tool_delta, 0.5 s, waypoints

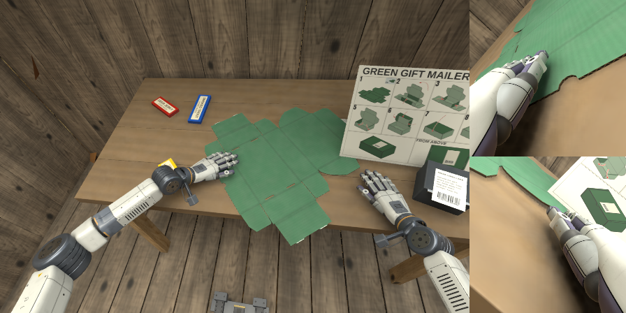R 365 779 358, -9 91 40, -10 -41 91, 29, tips 56 104 74, 27 144 97, 5 153 102, -18 145 97, -40 123 85. L -137 774 480, 23 96 19, -75 29 -59, 30, tips 55 -104 74, 27 -144 97, 4 -155 100, -18 -145 97, -40 -123 85. Base. Camera 1533, -8 80 60, 100 10 0

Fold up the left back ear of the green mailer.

R499501501500500500499t500500500m500499500r500501500l499500500 L499508512493500500485t500500500i500501499m500510510r501504504l500500499 B499500500
